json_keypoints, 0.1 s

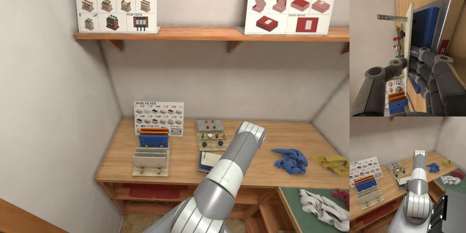R 276 -424 943, 64 -70 -31, -22 23 -95, 0, tips 0 -12 175, 30 10 178, 0 10 178, -30 10 178. Base. Head -35 41. Camera 10 108 1853, 62 -43 -66, -57 -82 0
{"arm": {"points": [198.7, -340.0, 980.2, 277.7, -426.4, 952.0, 273.4, -421.8, 933.0], "thumb": [0.0, -11.8, 175.3], "index": [30.3, 10.1, 177.5], "middle": [0.0, 9.8, 177.8], "ring": [-30.3, 9.5, 177.8]}, "base": [0.0, 0.0, 0.000], "head": [-0.604, 0.720]}

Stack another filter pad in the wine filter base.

{"arm": {"points": [199.0, -340.3, 981.0, 277.9, -426.5, 951.9, 273.4, -421.8, 933.0], "thumb": [0.0, 6.8, 166.2], "index": [30.3, 0.8, 173.9], "middle": [0.0, -0.7, 173.4], "ring": [-30.3, -0.8, 173.4]}}
